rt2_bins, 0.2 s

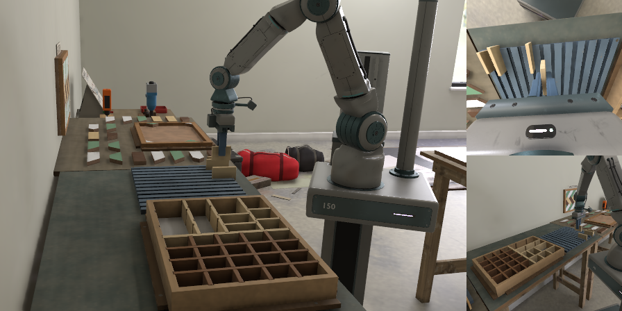R 78 -406 107, -1 -1 -100, 89 47 -1, 8. Base. Camera 1538 -55 502, -94 -20 -26, -22 97 5

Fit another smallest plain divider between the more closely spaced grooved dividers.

0 167 135 129 128 128 128 255 128 128 128
